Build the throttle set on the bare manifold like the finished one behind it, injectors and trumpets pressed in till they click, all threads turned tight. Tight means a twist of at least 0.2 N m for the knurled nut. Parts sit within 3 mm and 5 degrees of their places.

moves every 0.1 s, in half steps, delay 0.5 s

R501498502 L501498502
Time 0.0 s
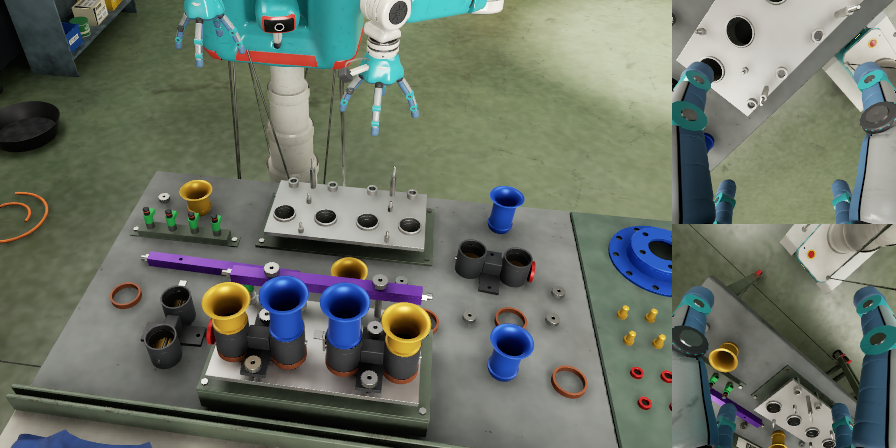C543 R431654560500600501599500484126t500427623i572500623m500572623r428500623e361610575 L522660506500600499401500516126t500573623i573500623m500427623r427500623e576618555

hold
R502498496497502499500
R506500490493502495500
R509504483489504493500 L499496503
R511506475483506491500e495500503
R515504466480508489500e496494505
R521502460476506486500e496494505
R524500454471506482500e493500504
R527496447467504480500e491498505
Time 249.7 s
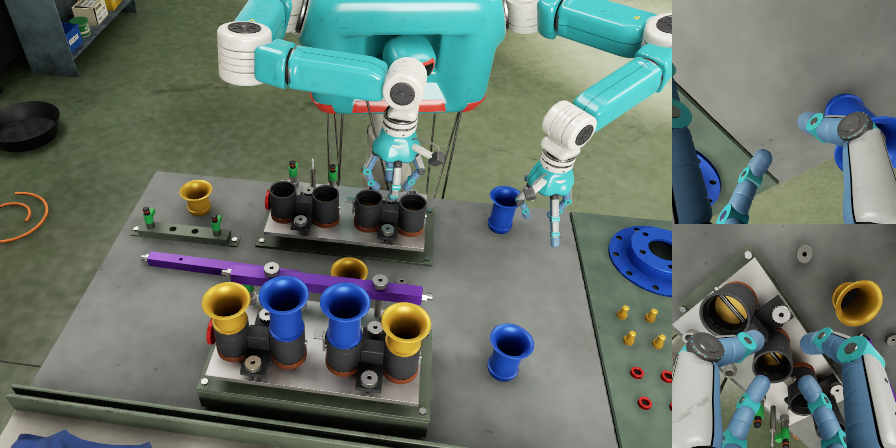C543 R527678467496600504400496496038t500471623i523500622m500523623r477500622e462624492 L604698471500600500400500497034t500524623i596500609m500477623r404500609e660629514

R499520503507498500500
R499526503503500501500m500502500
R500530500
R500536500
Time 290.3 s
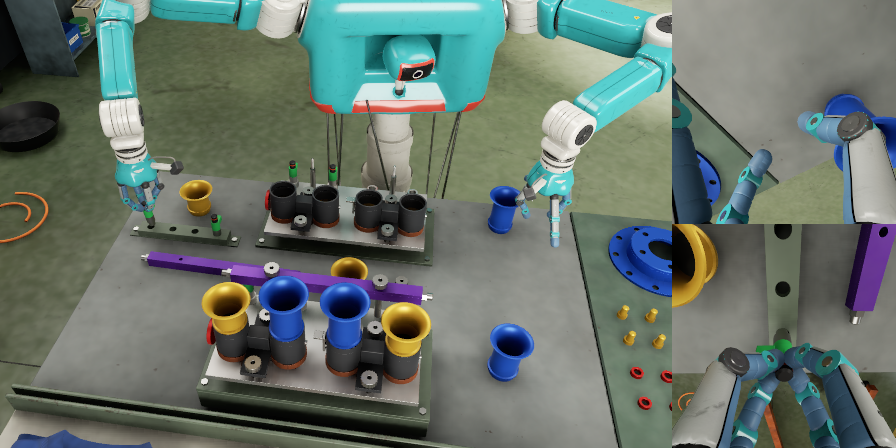C543 R402703487499600500420499440006t500492622i509500623m500511623r489500623e395618552 L604698471500600500400500497034t500524623i596500609m500477623r404500609e660629514

R604462516500498500500
R604462516
R603462519e515490459
R603462519
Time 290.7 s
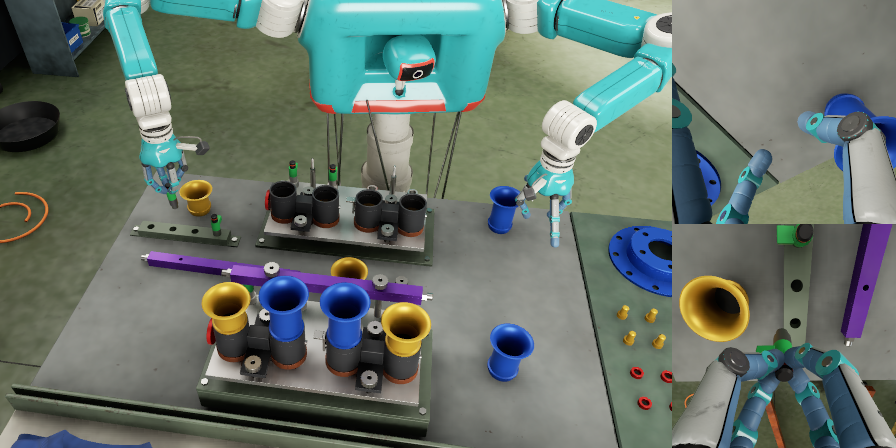C543 R420693490499600499420499440006t500492622i509500623m500511623r489500623e395616553 L604698471500600500400500497034t500524623i596500609m500477623r404500609e660629514

R605460518
R602462517
R604468516
R607474517
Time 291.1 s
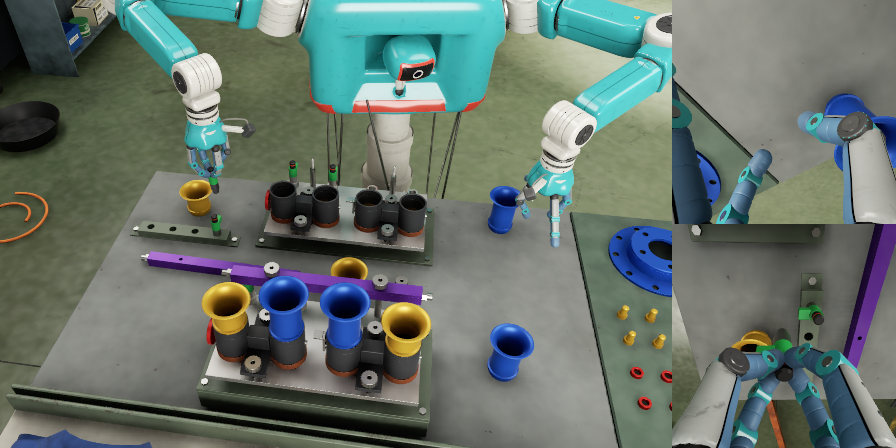C543 R443686493499600499420498440006t500492622i509500623m500511623r489500623e397614546 L604698471500600500400500497034t500524623i596500609m500477623r404500609e660629514

R607492517e559492415
R605512518e570496413
R605524518501500497500i459501452m499457449r542501450
R605530518
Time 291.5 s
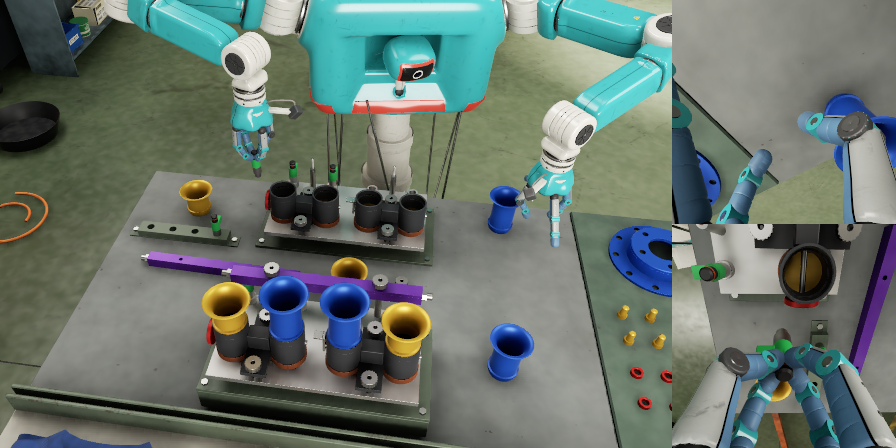C543 R465678496499600499420498440006t500492622i509500623m500511623r489500623e404613532 L604698471500600500400500497034t500524623i596500609m500477623r404500609e660629514

R602532517
R603534519
R597532515e602520445
R587532514e591516458
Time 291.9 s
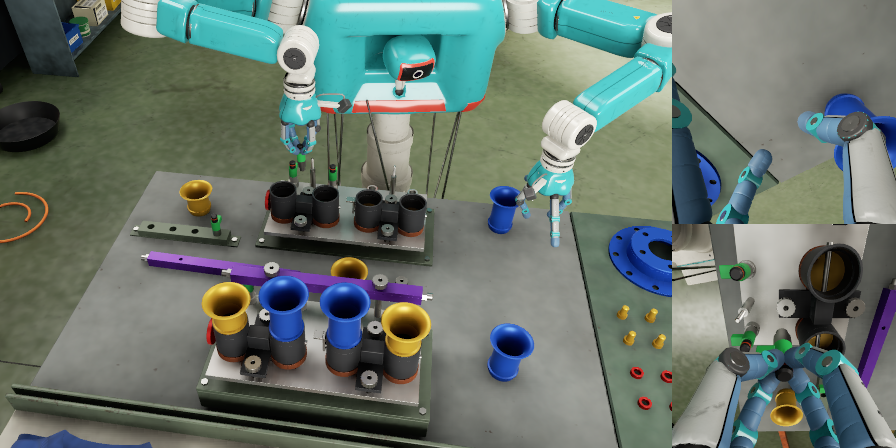C543 R489680500499600500420499439006t500492622i509500623m500511623r489500623e420613513 L604698471500600500400500497034t500524623i596500609m500477623r404500609e660629514

R565528513t499529474i459501452m499457449r542501450e572520472
R543524510
R519514505t499529474i459501452m499457449r542501450
Rt499529474i459501452m499457449r542501450
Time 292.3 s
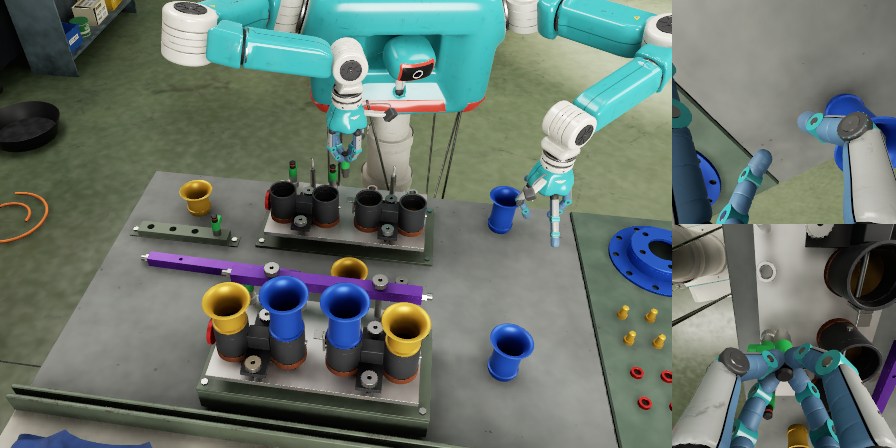C543 R511688503499600500420499440006t500492622i509500623m500511623r489500623e442618498 L604698471500600500400500497034t500524623i596500609m500477623r404500609e660629514

Rt499529474i459501452m499457449r542501449
Rt499529474i459501452m499457449r542501449
R501496502t499529474i459501452m499457449r542501449
Rt499529474i459501452m499457448r542501449
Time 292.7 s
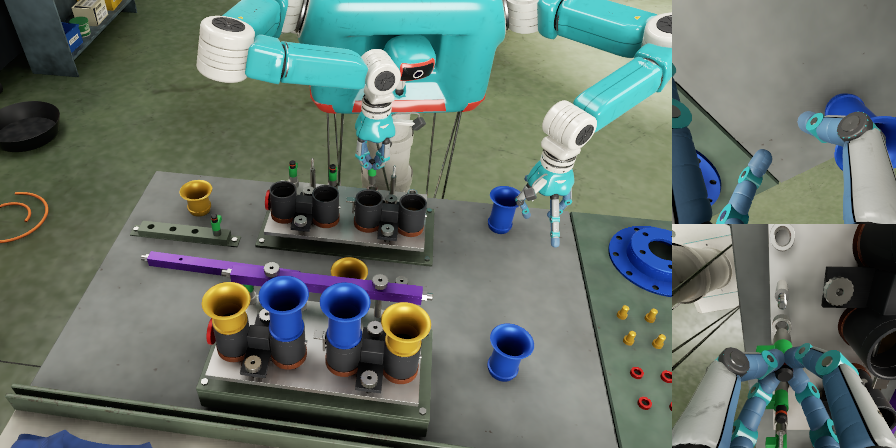C543 R521693505499600500420499440006t500491622i509500623m500511623r489500623e453621493 L604698471500600500400500497034t500524623i596500609m500477623r404500609e660629514

R501498502499500503500t499529474i459501452m499457448r542501449
R501502502499500505500t499529474i459501452m499457448r542501449
R502504503498500508500t499529474i459501452m499457448r542501449
R502506503496498509500t499529475i459501452m499457448r542501449
R502508503t499529475i459501452m499457448r542501449
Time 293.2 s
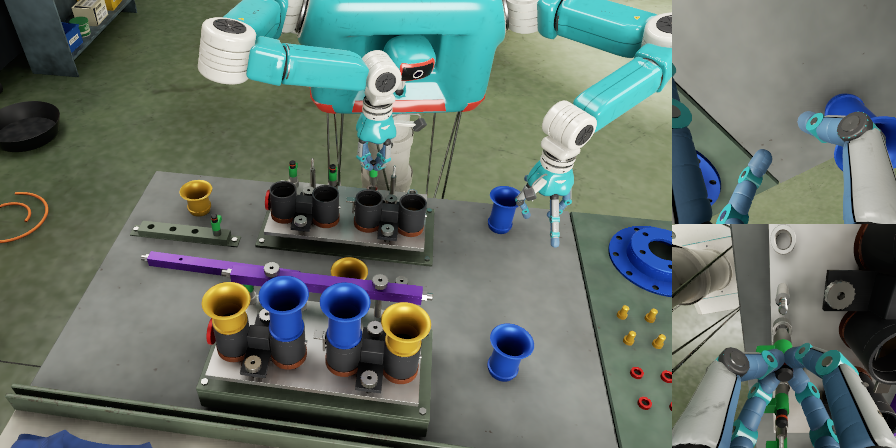C543 R521693505500600500420500440006t500491622i509500623m500511623r489500623e453621493 L604698471500600500400500497034t500524623i596500609m500477623r404500609e660629514

R501510502t499529475i459501452m499457448r542501449
R501514502t499529475i459501453m499457448r542501449
R501516502t499529475i459501453m499457448r542501449
R501516502t499529475i459501453m499457448r542501449
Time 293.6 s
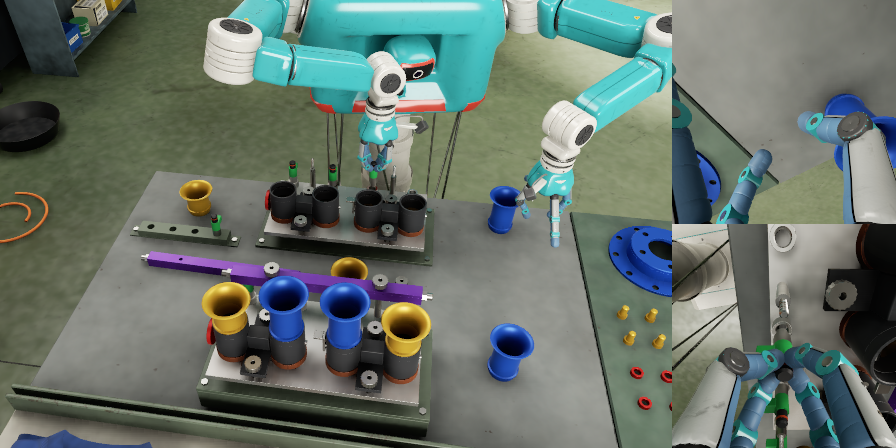C543 R522695505494600498421494439006t500491622i509500623m500511623r489500623e457621493 L604698471500600500400500497034t500524623i596500609m500477623r404500609e660629514

R500516500t499529475i459501453m499457448r542501449
R500520500t499529475i459501453m499457448r542501449
R500526500t500531471i459500451m500458451r542500452
R500528500
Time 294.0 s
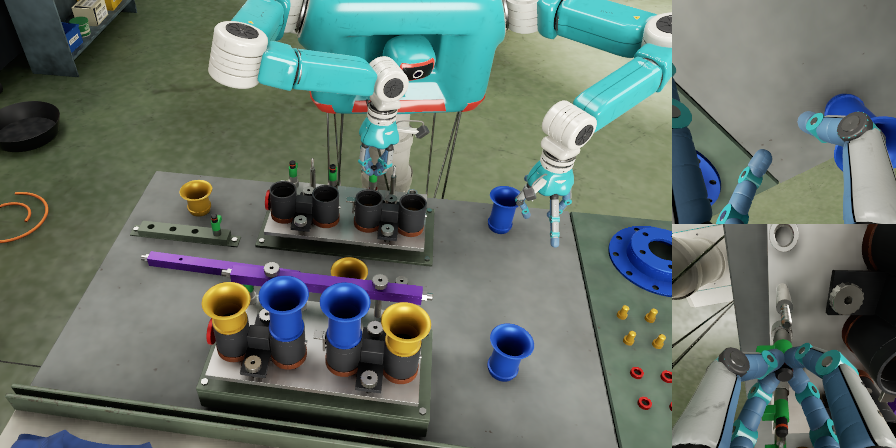C543 R522698505494600498421493439006t500491622i509500623m500511623r489500623e458623492 L604698471500600500400500497034t500524623i596500609m500477623r404500609e660629514

R500528500
R500524500
R501514502
R501506502
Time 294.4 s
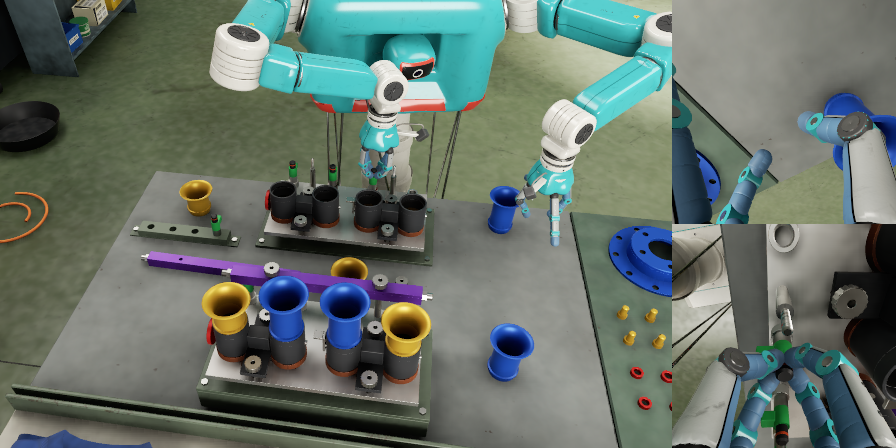C543 R522699505493600497421493439006t500492622i509500623m500511623r488500623e458624492 L604698471500600500400500497034t500524623i596500609m500477623r404500609e660629514

R501498502
R501494502500500500500
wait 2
R501498502
hold
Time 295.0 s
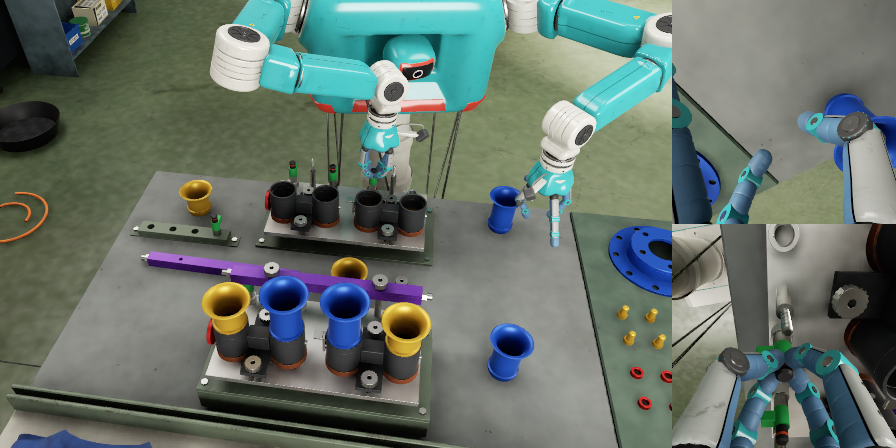C543 R522699505493600497421493439006t500492622i509500623m500511623r488500623e458624492 L604698471500600500400500497034t500524623i596500609m500477623r404500609e660629514

hold
hold
hold
hold
hold
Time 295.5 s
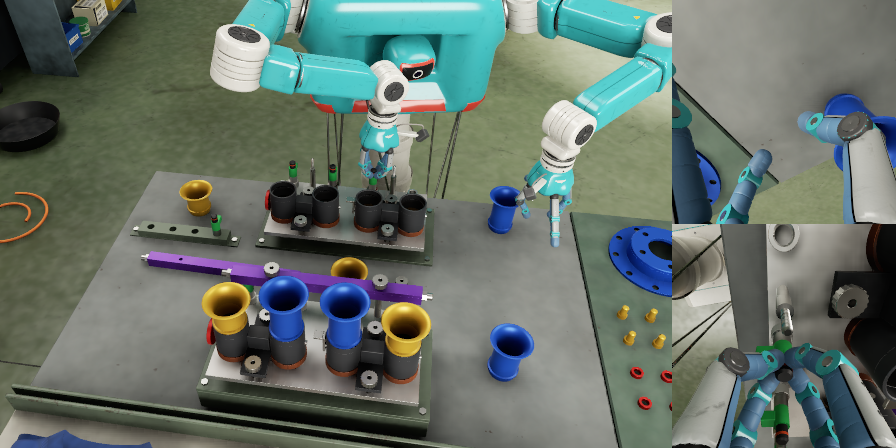C543 R522699505493600497421493439006t500492622i509500623m500511623r488500623e458624492 L604698471500600500400500497034t500524623i596500609m500477623r404500609e660629514

hold
Rt500523482i466500469m500465469r535500470
Rt500508495i488500493m500487493r512500493
Rt500499500i501500500m500501500r499500500
Rt500498500i502500500m500502500r498500500
Rt500497500i503500500m500503500r497500500
Rt500496500i505500500m500504500r496500500
Rt500494500i507500500m500506499r494500500
Rt500495501m500504499r496500500
Rt500496501r498500500
hold
R498492501i501500500
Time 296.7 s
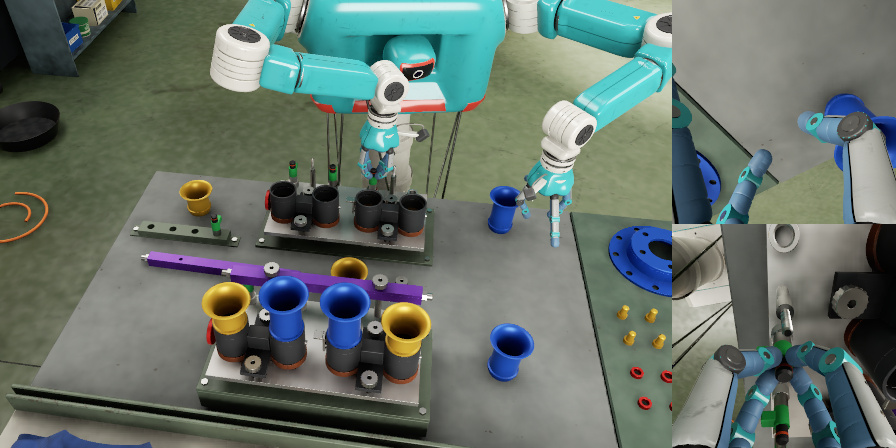C543 R522699505493600497421493439014t500487622i512500623m500515624r485500623e458624492 L604698471500600500400500497034t500524623i596500609m500477623r404500609e660629514

R498478501
R497460502t500498500i502500500m500501500r499500500
R487450498
R474452494
R452466489502500499500
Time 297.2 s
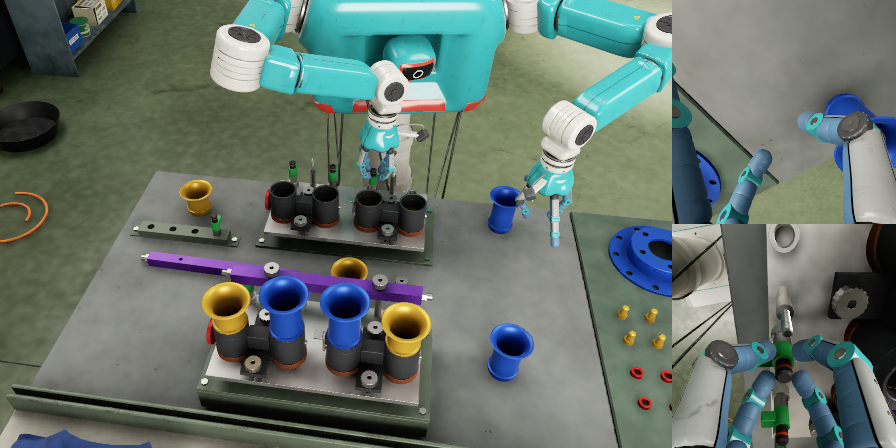C543 R522699505493600497421493439024t500482623i518500623m500519623r481500623e458624492 L604698471500600500400500497034t500524623i596500609m500477623r404500609e660629514

R432482482
R414492476501502497500
R404496475
R402496474e404494554
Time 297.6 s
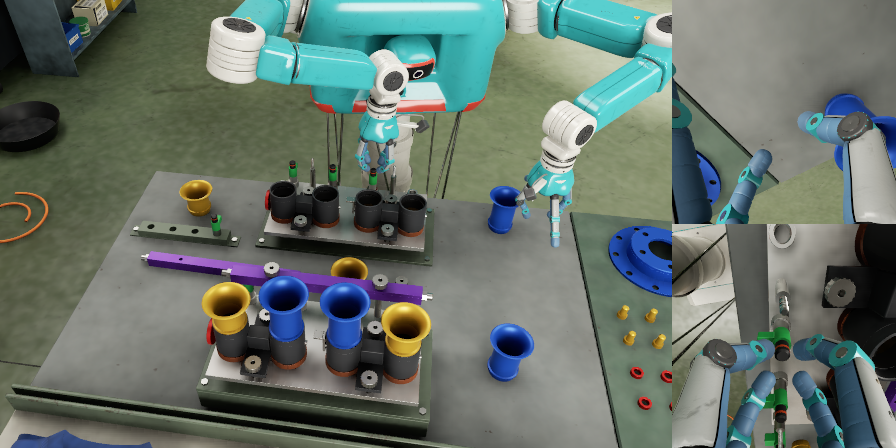C543 R520691505493600497421493439026t500480623i520500623m500520623r480500623e454618494 L604698471500600500400500497034t500524623i596500609m500477623r404500609e660629514

R402496474501500497500e413492562
R402496474
R402496474
R402496474500500500500
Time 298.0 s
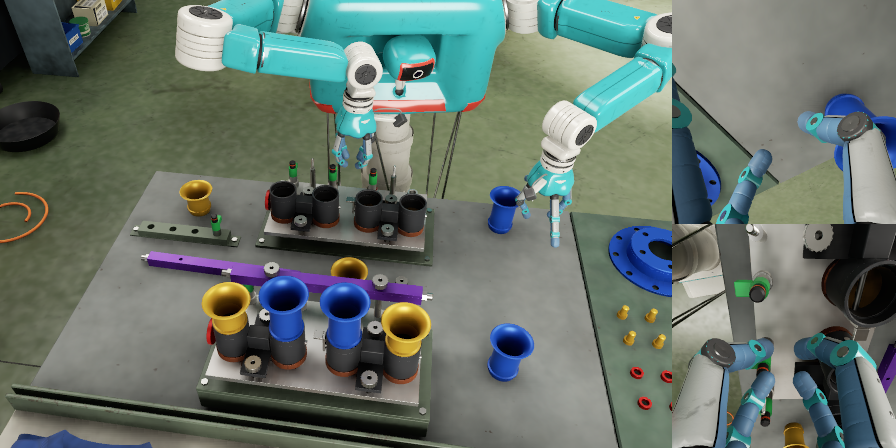C543 R504688500495600498420495440027t500480623i520500623m500520623r480500623e434617501 L604698471500600500400500497034t500524623i596500609m500477623r404500609e660629514

R402500474501500497500
R404508475
R403518473500502500500
R409530474500502500500
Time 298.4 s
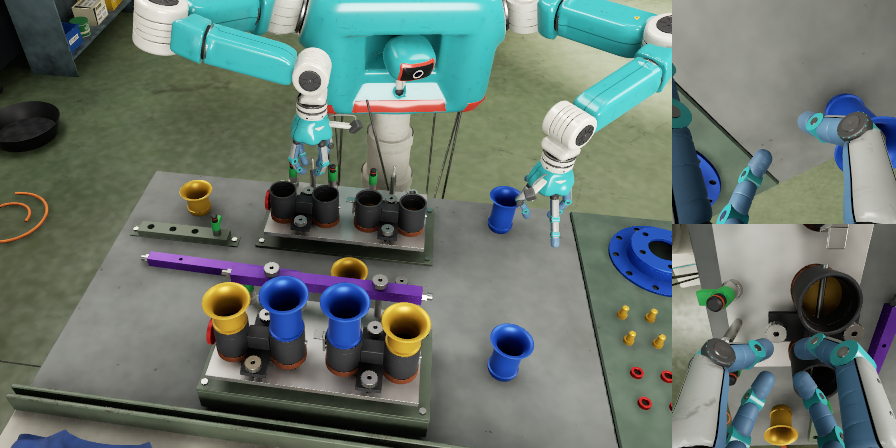C543 R482687494497600499420497440027t500480623i520500623m500520623r480500623e415616516 L604698471500600500400500497034t500524623i596500609m500477623r404500609e660629514

R412540475501500497500e479508535
R420542477
R433540481
R451534487500502500500
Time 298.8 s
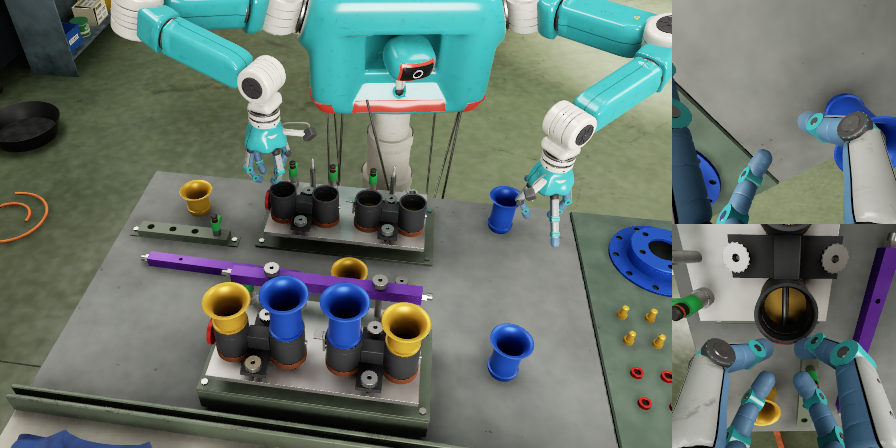C543 R461689488498600499420498440027t500480623i520500623m500520623r480500623e404617530 L604698471500600500400500497034t500524623i596500609m500477623r404500609e660629514

R465524492
R485510497500500500500
R496500500
hold
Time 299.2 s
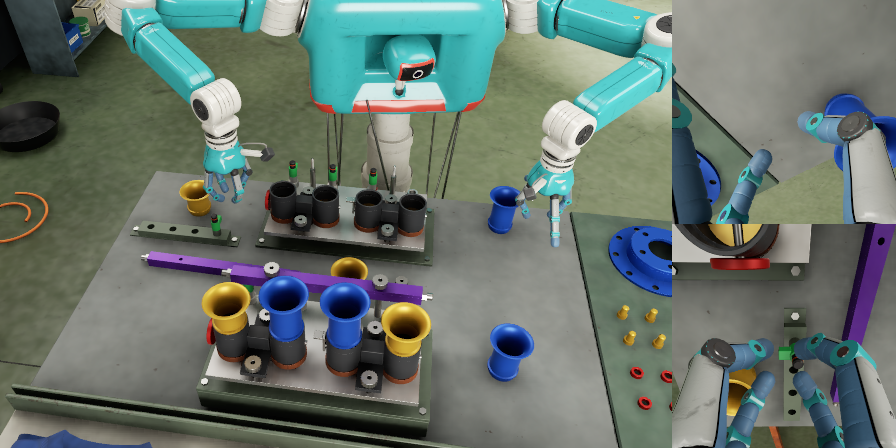C543 R443698482500600500420500440027t500480623i520500623m500520623r480500623e400620536 L604698471500600500400500497034t500524623i596500609m500477623r404500609e660629514

hold
R503506501
R505516501
R504524502
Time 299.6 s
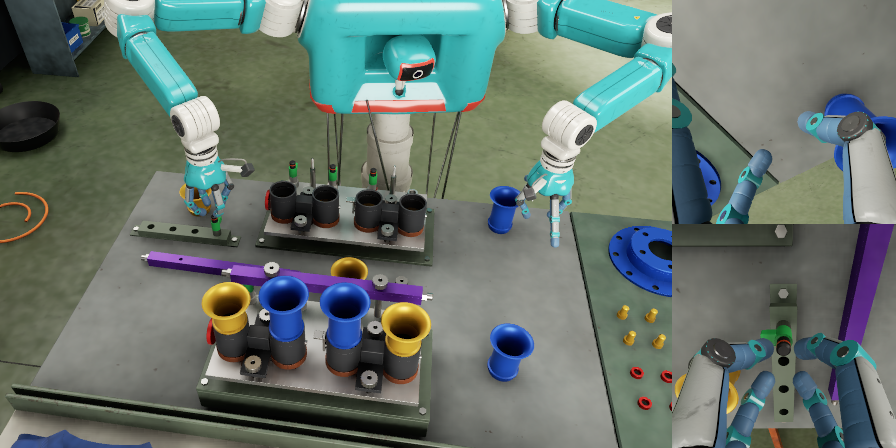C543 R436703481500600500420500441027t500480623i520500623m500520623r480500623e400621536 L604698471500600500400500497034t500524623i596500609m500477623r404500609e660629514

R501524502t500504500i496500500m500497500r504500500
R501518502t500505500m500496500r505500500
R501512502t500505500i495500500m500496500r505500500
R501506502t500505500i495500500m500496500r505500500
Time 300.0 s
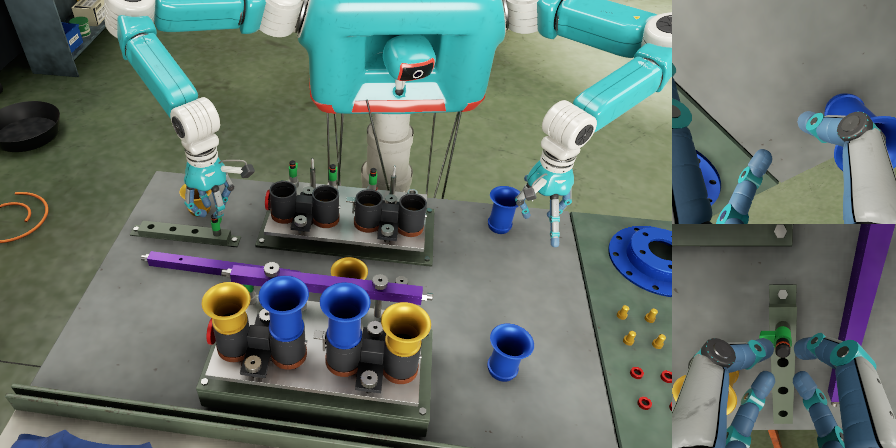C543 R437705481500600500419500441027t500480623i520500623m500520623r480500623e400622536 L604698471500600500400500497034t500524623i596500609m500477623r404500609e660629514

Rt500505500i495500500m500496500r505500500
Rt500505500i495500500m500496500r505500500
Rt500505500i495500500m500495500r506500500
Rt500501500m500499500r501500500
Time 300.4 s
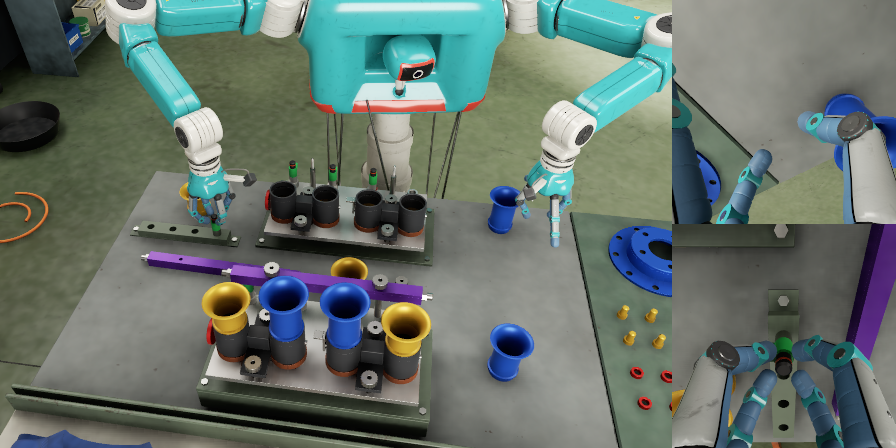C543 R437709481500600500420500441019t500484623i517500623m500517623r484500623e400624534 L604698471500600500400500497034t500524623i596500609m500477623r404500609e660629514

Rt500514491i480500487m500480487r521500486
Rt500526479i464500468m500464469r537500467
Rt500533468i458500450m500458452r543500449
Rt500531470i459500451m500458453r542500450
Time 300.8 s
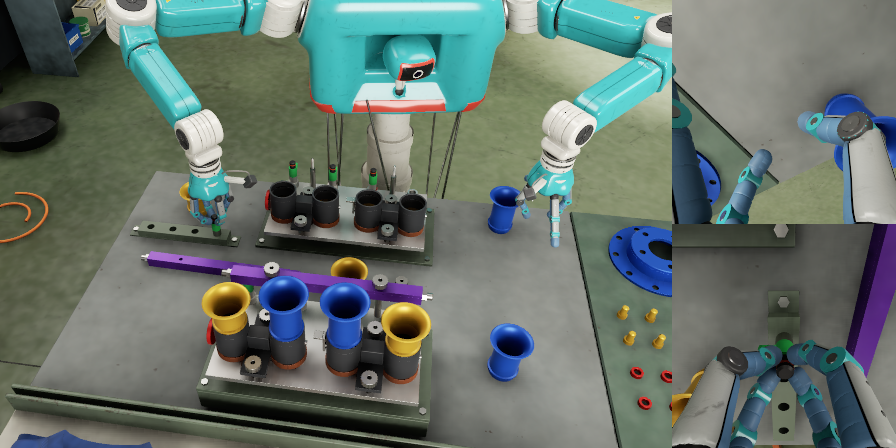C543 R437710481500600500420500441011t500489624i512500624m500514624r488500624e400624534 L604698471500600500400500497034t500524623i596500609m500477623r404500609e660629514

Rt500530471i459500452m500459454
Rt500530472
Rt500526478i462500461m500462463r539500460
R500494500t500522483i467500470m500466471r535500468
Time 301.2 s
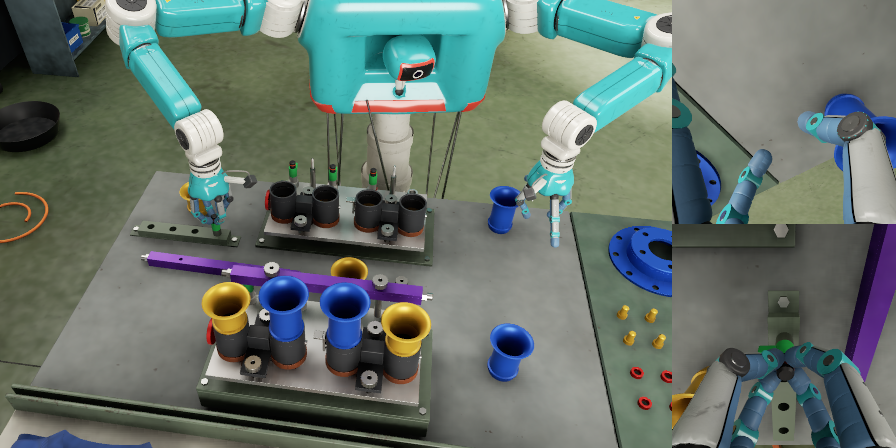C543 R437710481500600500420500441006t500492622i510500623m500512622r490500623e400624534 L604698471500600500400500497034t500524623i596500609m500477623r404500609e660629514

R503480501
R505462501
R518442499
R534428499
R555424496e515474482
R572426493t500524482i465500467m500465469r537500465e523474468
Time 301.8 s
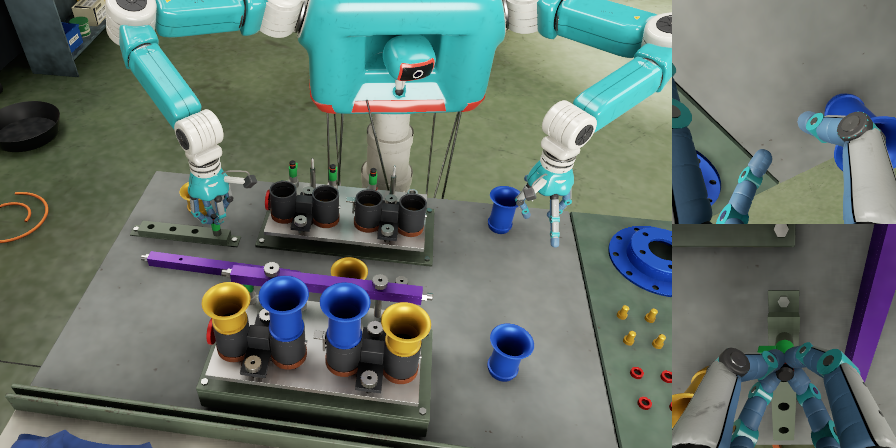C543 R437709481500600501420500441007t500492622i510500623m500512622r489500623e400624534 L604698471500600500400500497034t500524623i596500609m500477623r404500609e660629514

R580428495t500527478i462500461m500462463r540500459
R582430498t500529474i460500455m500460457r542500453
R586438501t500530472i459500452m500459454r542500449
R592450502
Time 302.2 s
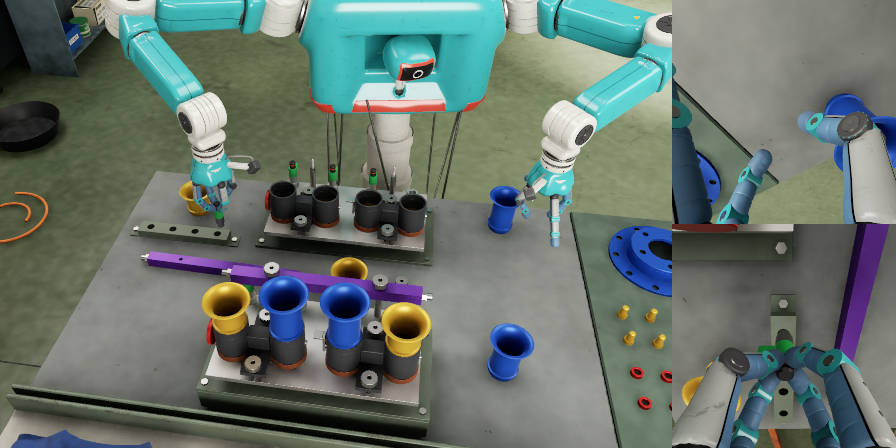C543 R443697480500600500419500441007t500492622i510500623m500512622r489500623e402619533 L604698471500600500400500497034t500524623i596500609m500477623r404500609e660629514

R600466504t500528475i461500456m500460458r541500453
R605480509t500524482i465501466m499464468r538501464e560486440
R606490515t500522484i467501469m499466471r536501467
R605494518i467501470m499466471r536501467
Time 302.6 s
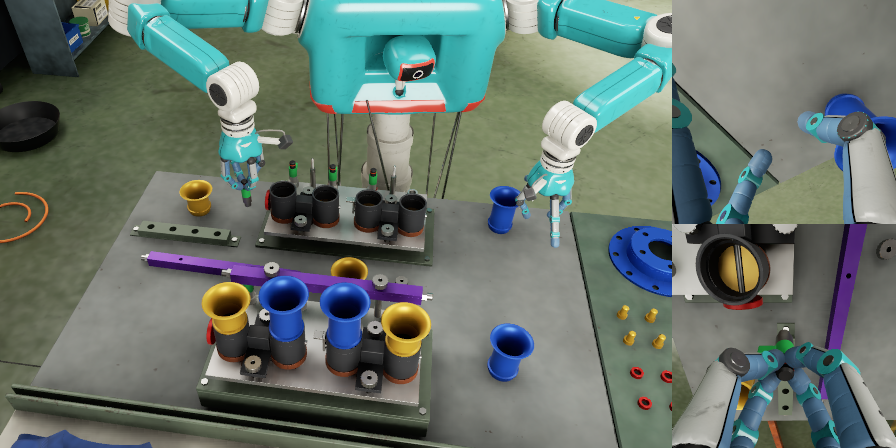C543 R460682479500600500419500441006t500492622i510500623m500512622r489500623e408614524 L604698471500600500400500497034t500524623i596500609m500477623r404500609e660629514

R603496521i467501470m499466471r536501467
R602498524
R600498530e580494458
R601498534e586490464
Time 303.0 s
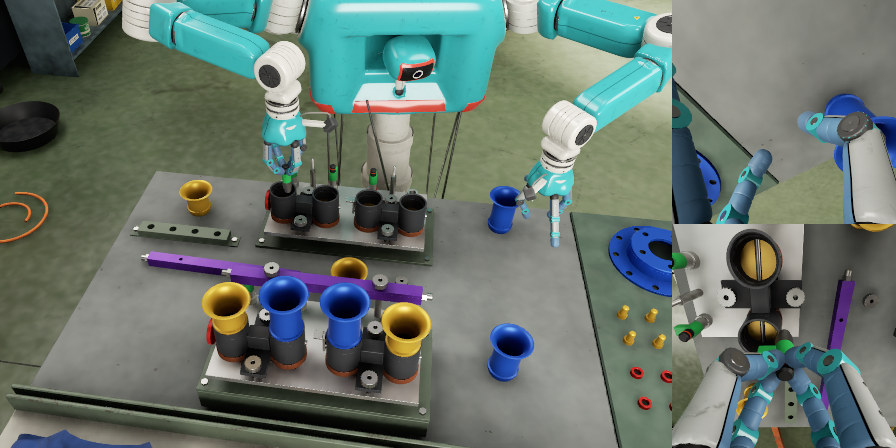C543 R482675480499600500420500441006t500492622i510500623m500512622r489500623e421612512 L604698471500600500400500497034t500524623i596500609m500477623r404500609e660629514

R598506538
R595516540
R591530542
R583544540i466501469m499466471r536501467
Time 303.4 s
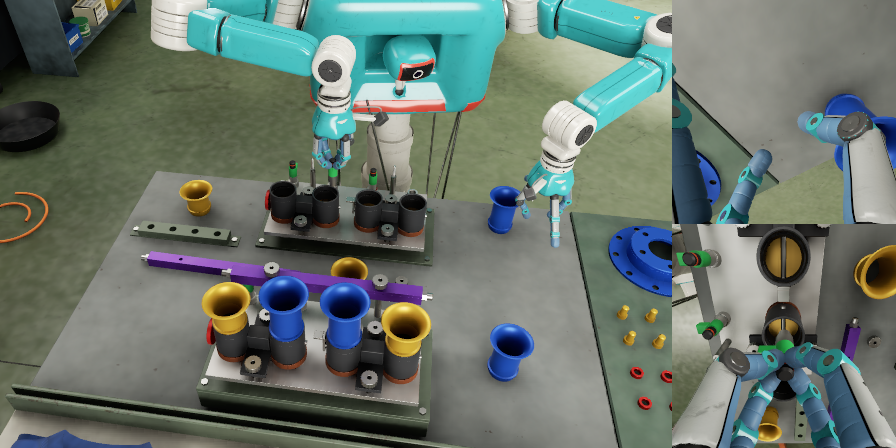C543 R505675485499600500419500441007t500492622i510500623m500512622r489500623e439611501 L604698471500600500400500497034t500524623i596500609m500477623r404500609e660629514

R571552539
R560554535
R542546524
R528534516
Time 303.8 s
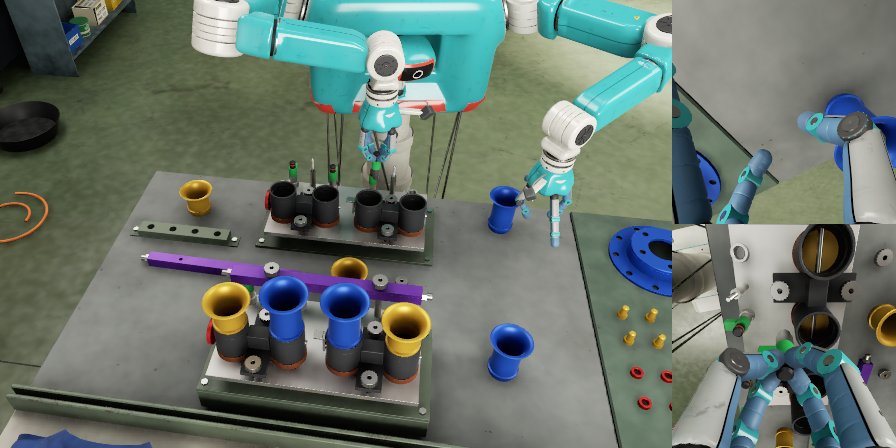C543 R527678493499600500420500441007t500492622i510500623m500512622r489500623e458612494 L604698471500600500400500497034t500524623i596500609m500477623r404500609e660629514

R512518509t499522484i466501469m499466471r536501466
Ri466501469m499466471r536501466
Ri466501469m499466471r536501466
Ri466501469m499466471r536501466
